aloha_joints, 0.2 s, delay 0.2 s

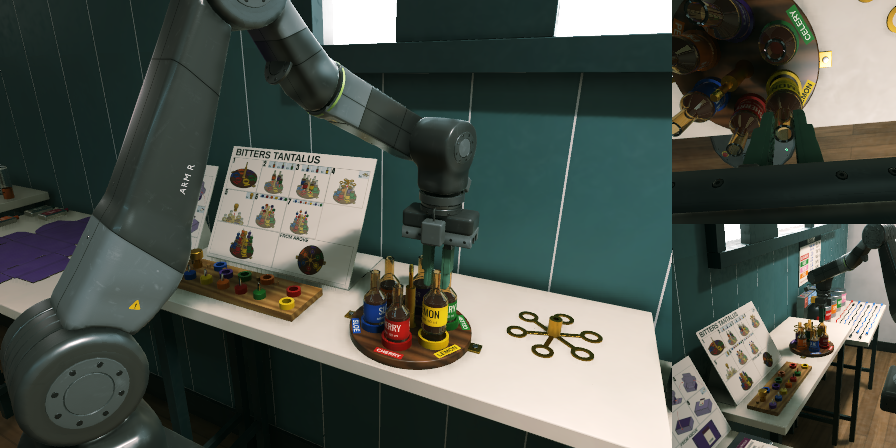R joints 20 37 80 0 63 -20, 526 -240 138, 0 0 -100, 0 -100 0, 17. Torso joints 476. Base. Camera -147 -441 494, 81 47 -35, 49 -87 -2
[0.352, 0.649, 1.390, 0.003, 1.101, -0.353, 0.15, 0.476, 0.000, 0.000, 0.000]

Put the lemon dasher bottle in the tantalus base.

[0.353, 0.678, 1.411, 0.003, 1.052, -0.354, 0.00, 0.476, 0.000, 0.000, 0.000]
